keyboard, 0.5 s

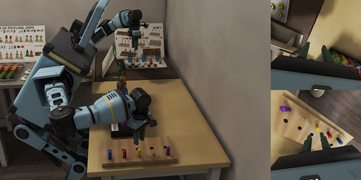R 22 755 987, -1 100 0, -62 0 -78, 29. L 1 601 1788, 0 100 -1, 33 -1 -94, 42. Base. Camera 861, 0 46 89, 100 -1 0

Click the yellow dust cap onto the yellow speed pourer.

R> d2 f10 s12
